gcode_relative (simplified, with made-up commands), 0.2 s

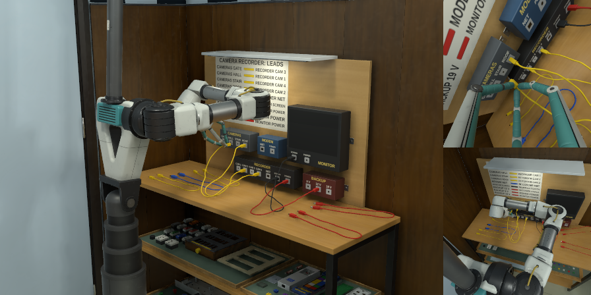R 607 93 180, 71 1 -71, -71 -2 -71, 8, tips 0 -14 199, 8 4 199, -7 4 199. Base. Camera -1025 -1635 717, 66 71 -23, 73 -68 -1

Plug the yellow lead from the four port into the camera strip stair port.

G91 G1 X12.7 Y0.0 Z-1.4 A0.0 B0.0 C0.0 S0.0
